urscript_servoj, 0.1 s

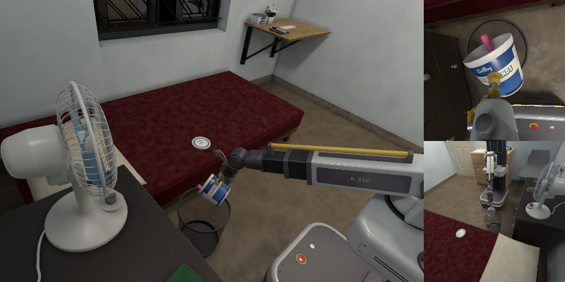R joints -20 68 55 59 0 -49 -166, 624 213 161, 30 11 -95, 12 -99 -8, 0. Torso joints 379. Camera 168 816 975, 52 -59 -62, -67 -73 14
servoj([-0.3561, 1.1847, 0.055, 0.059, -0.0011, -0.8568, -2.8974])
rq_move(255)
set_torso([0.379])

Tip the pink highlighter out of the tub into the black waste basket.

servoj([-0.3767, 1.1867, 0.064, 0.069, 0.0029, -1.0386, -2.8955])
